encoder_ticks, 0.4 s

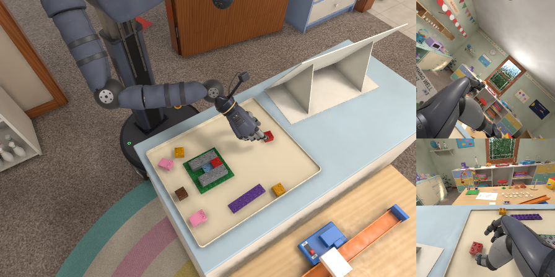R joints 37 13 -59 78 -1 -50 106, 635 23 869, 29 58 -76, 89 -45 0, 29, tips 15 16 124, 15 77 125, 6 44 74, -10 40 66, -21 39 59. L joints 9 25 16 141 49 -54 79, 485 212 1284, 52 -86 -1, -84 -51 -18, 96, tips 15 12 123, 21 -106 124, 4 -106 125, -13 -107 122, -28 -104 102. Torso joints 782. Camera 906 -481 1662, -40 38 -84, 72 70 -3
2468,2198,1374,2937,2040,1480,3251,29,15,16,124,15,77,125,6,44,74,-10,40,66,-21,39,59,2149,2336,2234,3652,2603,1435,2952,96,15,12,123,21,-106,124,4,-106,125,-13,-107,122,-28,-104,102,782

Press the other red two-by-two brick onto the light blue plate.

2468,2162,1373,2874,2016,1511,3260,22,15,21,124,15,72,125,7,43,74,-10,40,66,-22,39,59,2148,2336,2235,3651,2605,1436,2951,96,15,12,123,21,-106,124,4,-106,125,-13,-107,122,-28,-104,102,782
